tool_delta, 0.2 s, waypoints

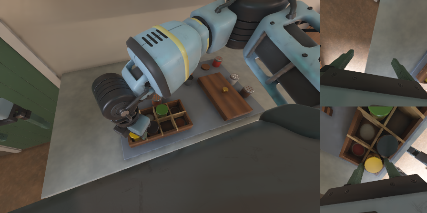R -86 389 137, 1 100 1, 89 -1 -45, 58. L -421 338 122, 0 100 -1, 95 0 32, 110. Base. Head -19 58. Camera 457, 0 85 53, 100 0 0

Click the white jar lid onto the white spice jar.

R500500496500500500500 L500500500 B500500500
